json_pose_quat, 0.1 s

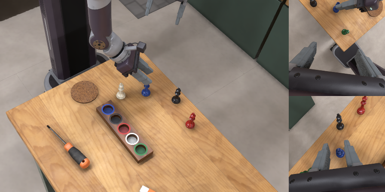R 502 -58 98, 47 51 -72, 73 -68 0, 36. L 399 74 224, 11 -29 -95, -77 -63 11, 94. Camera 1082 -602 1084, -43 40 -81, 60 79 7
{"right": {"position": [0.502, -0.058, 0.098], "rotation": [0.148, -0.851, -0.372, -0.340], "gripper": 0.036}, "left": {"position": [0.399, 0.074, 0.224], "rotation": [0.110, 0.896, -0.417, 0.111], "gripper": 0.094}}

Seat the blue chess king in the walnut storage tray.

{"right": {"position": [0.506, -0.056, 0.088], "rotation": [0.142, -0.856, -0.358, -0.344]}, "left": {"rotation": [0.110, 0.895, -0.417, 0.112]}}
